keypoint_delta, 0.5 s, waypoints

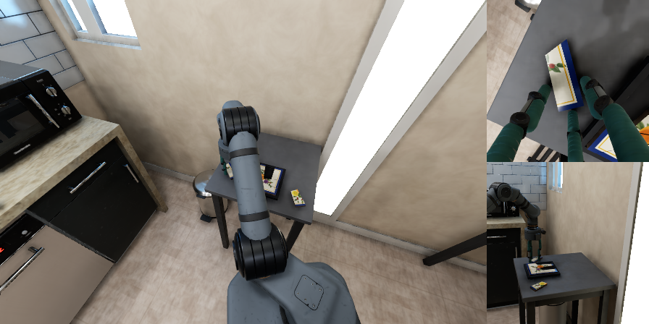R -51 707 575, 0 100 0, 57 0 82, 52. Base. Camera 1548, 0 74 67, 100 0 0

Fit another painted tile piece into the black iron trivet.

R500488500507499511493499491 B500500500
